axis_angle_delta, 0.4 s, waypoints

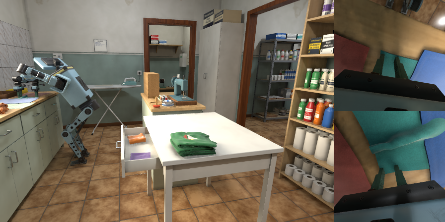R 583 -8 896, 0 0 -100, 19 98 0, 28. L 405 0 896, 1 0 -100, -8 100 0, 27. Base. Camera -594 2554 1291, -23 -94 -25, -97 23 1

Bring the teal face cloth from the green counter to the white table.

right position: 0.0 0.0 -0.3; rotation: 0.52 -0.85 -0.10 0.1; gripper: 2.5
left position: 0.0 0.0 -0.3; rotation: -0.13 -0.97 0.21 0.1; gripper: 2.4
base: 0.0 0.0 0.0
